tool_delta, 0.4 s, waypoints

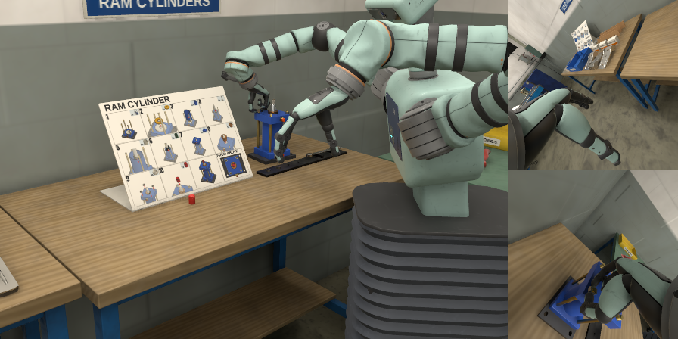R 22 421 1788, 0 100 0, 83 0 56, 6, tips 14 25 90, 15 50 91, 6 36 53. L 92 268 854, 0 100 0, 96 0 26, 81, tips 13 10 103, 18 -89 104, 3 -90 105. Base. Camera 576, 0 33 94, 100 -1 0

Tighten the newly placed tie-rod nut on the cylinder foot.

R501501500501500404508t499495501i499505500m500500505 L500500500500500500500
